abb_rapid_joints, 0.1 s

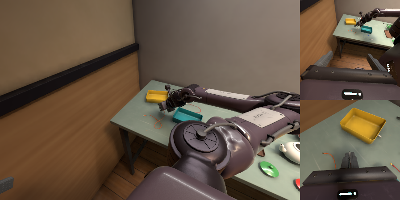R joints 89 134 -106 116 -33 -14 -84, 294 -640 53, 55 -36 -76, -55 -84 0, 6. L joints 78 47 -39 142 -68 16 -67, 301 -33 319, 7 -81 -58, -99 -11 3, 110. Torso joints 697. Camera 91 -78 572, 36 -70 -61, -89 -46 0
T_ROB_R: MoveAbsJ [88.9,134.2,-106.0,116.0,-33.5,-14.1,-83.7], vmax, fine, tool0;
T_ROB_R: g_MoveTo 5.9;
T_ROB_L: MoveAbsJ [78.1,46.7,-39.1,141.7,-67.6,16.1,-67.3], vmax, fine, tool0;
T_ROB_L: g_MoveTo 110.0;
Set_torso [697.2];

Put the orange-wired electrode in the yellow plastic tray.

T_ROB_R: MoveAbsJ [90.7,131.9,-104.3,116.1,-34.5,-21.9,-76.8], vmax, fine, tool0;
T_ROB_R: g_MoveTo 0.0;
T_ROB_L: MoveAbsJ [77.9,46.7,-39.3,141.7,-67.5,15.8,-67.5], vmax, fine, tool0;
Set_torso [698.6];
